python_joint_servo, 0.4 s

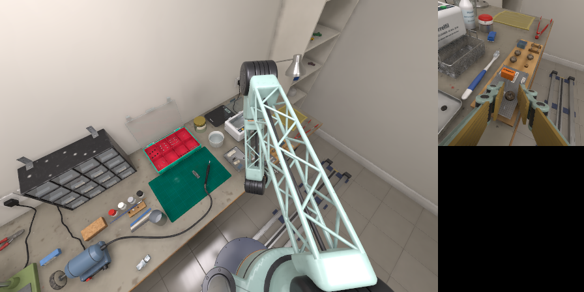R joints -26 84 137 -150 86 25, 629 108 801, 77 -17 -62, -22 -97 0, 31. Torso joints 340. Base. Camera 47 234 1758, 53 19 -83, 34 -94 0
arm.servo_j([-0.456, 1.460, 2.392, -2.623, 1.502, 0.428])
arm.gripper.move(0.031)
torso.move(0.340)
base.move(0.000, 0.000, 0.000)

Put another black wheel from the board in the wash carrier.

arm.servo_j([-0.456, 1.455, 2.397, -2.623, 1.502, 0.428])
arm.gripper.move(0.026)
